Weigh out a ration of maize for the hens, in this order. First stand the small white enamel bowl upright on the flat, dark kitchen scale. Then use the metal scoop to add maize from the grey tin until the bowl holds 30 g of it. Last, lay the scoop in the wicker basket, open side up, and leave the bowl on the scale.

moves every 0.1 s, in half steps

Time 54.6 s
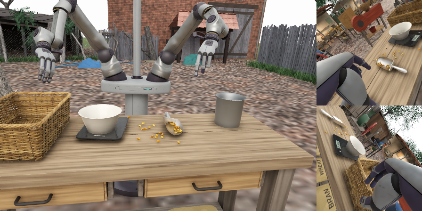C519 R371552497489593465563479426032t517527637i525576638m506576638r486577633 L547538500495600499534503594057t517503637i528394638m506464599r489469589

L468514478484478499500t500490499i499512500
L460518477480472496500t500491493i499513489
L456522477477468492500t500487484i499512484
L444524474479468494500t500488481i499512478
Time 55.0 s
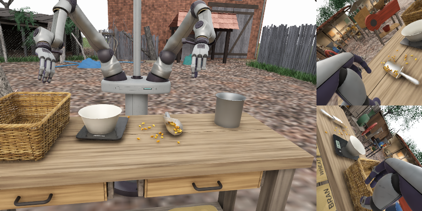C519 R371552497489593465563479426032t517527637i525576638m505576638r486577633 L539542494500599484515515598032t517486630i526411629m505464599r489469589

L433526469482472497500t500490485i499511485
L421530464488476501500t500491491i499511492
L415540462494480504500t500490495i499510498
L411552461502482506500t500496498i500505500
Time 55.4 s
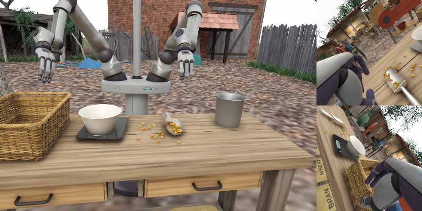C519 R371552497489593465563479426032t517527637i525576638m506576638r486577633 L523549487503597477496523597012t517473614i525425614m506464599r489469589

L407564459509484507500t500496499i500505500
L409572463513486507500t500500499i500502499r500500499
L409580465512486505500t501495498i500506497m500501496r500501496
L411586467512484503500t500499500i500501500m500500499r500500499
